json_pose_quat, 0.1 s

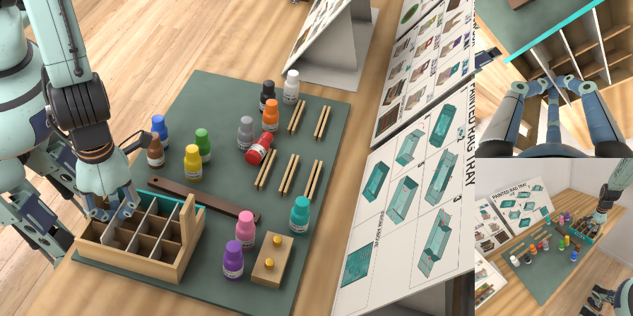R 327 -250 73, 6 1 -100, 47 -88 2, 2, tips 0 -9 146, 9 5 146, -7 3 145. Base. Camera 676 -772 821, -17 68 -72, 97 26 2
{"arm": {"position": [0.327, -0.250, 0.073], "rotation": [0.003, 0.969, 0.244, 0.032], "gripper": 0.002, "thumb": [0.000, -0.009, 0.146], "index": [0.009, 0.005, 0.146], "middle": [-0.007, 0.003, 0.145]}, "base": [0.000, 0.000, 0.000]}

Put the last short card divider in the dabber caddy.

{"arm": {"position": [0.327, -0.250, 0.068], "gripper": 0.000, "thumb": [0.000, -0.007, 0.144], "index": [0.003, 0.002, 0.143], "middle": [-0.001, 0.002, 0.142]}}
